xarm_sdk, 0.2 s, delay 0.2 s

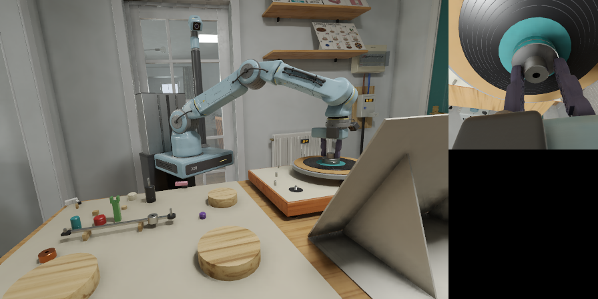R 714 170 122, -1 1 -100, -100 3 1, 34. Base. Camera 966 -550 287, -73 65 -19, 67 74 -5
arm.set_servo_cartesian([713.8, 169.5, 122.2, 179.5, 0.4, -91.7])
arm.set_gripper_position(396)
base.move(0.0, 0.0, 0.0)

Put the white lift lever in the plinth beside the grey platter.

arm.set_servo_cartesian([713.4, 168.1, 139.2, 179.5, 0.4, -91.7])
base.move(0.0, -0.1, 0.0)
